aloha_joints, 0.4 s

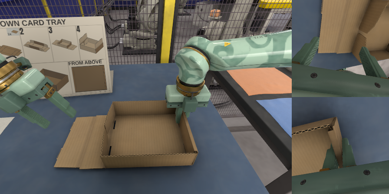R joints 133 30 -115 101 -99 87 41, 561 -133 32, 1 0 -100, -2 -100 0, 9. L joints 87 54 -45 113 -120 121 15, 517 209 106, 0 -43 -90, -2 -90 43, 81. Torso joints 125. Base. Head -3 40. Camera 259 -4 383, 77 -4 -64, -5 -100 0
[1.523, 0.939, -0.788, 1.964, -2.093, 2.112, 0.260, 0.74, 2.314, 0.516, -2.009, 1.761, -1.734, 1.521, 0.712, 0.08, 0.125, 0.000, 0.000, 0.000, -0.052, 0.697]

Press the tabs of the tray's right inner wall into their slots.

[1.519, 0.938, -0.789, 1.963, -2.094, 2.109, 0.259, 0.74, 2.408, 0.532, -1.990, 1.804, -1.681, 1.585, 0.696, 0.26, 0.126, 0.000, 0.000, 0.000, -0.052, 0.696]
